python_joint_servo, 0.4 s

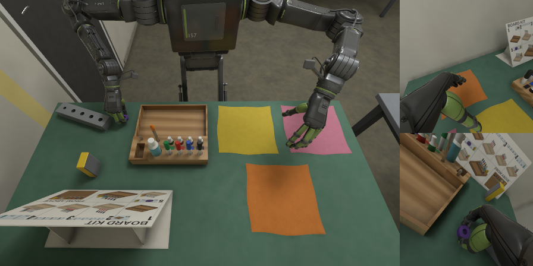R joints 100 108 -134 134 30 -40 55, 308 -383 18, 3 0 -100, 100 -3 3, 27, tips 15 25 124, 24 66 126, 7 67 125, -10 40 59, -21 40 54. L joints 77 69 -71 101 -88 53 -147, 522 256 204, -5 -46 -89, -99 11 0, 96, tips 15 12 123, 21 -106 124, 4 -106 125, -13 -107 122, -28 -104 102. Torso joints 397. Base. Camera 858 -33 760, -51 0 -86, 4 100 -2
right.servo_j([1.748, 1.878, -2.334, 2.338, 0.516, -0.701, 0.954])
right.gripper.move(0.027)
right.move_thumb(0.015, 0.025, 0.124)
right.move_index(0.024, 0.066, 0.126)
right.move_middle(0.007, 0.067, 0.125)
right.move_ring(-0.010, 0.040, 0.059)
right.move_little(-0.021, 0.040, 0.054)
left.servo_j([1.344, 1.197, -1.237, 1.771, -1.534, 0.926, -2.563])
left.gripper.move(0.096)
left.move_thumb(0.015, 0.012, 0.123)
left.move_index(0.021, -0.106, 0.124)
left.move_middle(0.004, -0.106, 0.125)
left.move_ring(-0.013, -0.107, 0.122)
left.move_little(-0.028, -0.104, 0.102)
torso.move(0.397)
base.move(0.000, 0.000, 0.000)

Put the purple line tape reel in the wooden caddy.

right.servo_j([1.657, 1.889, -2.200, 2.368, 0.580, -0.717, 0.927])
right.gripper.move(0.012)
right.move_thumb(0.016, 0.039, 0.121)
right.move_index(0.023, 0.058, 0.124)
right.move_middle(0.006, 0.060, 0.123)
right.move_ring(-0.010, 0.041, 0.057)
right.move_little(-0.021, 0.041, 0.052)
left.servo_j([1.345, 1.196, -1.237, 1.771, -1.534, 0.927, -2.563])
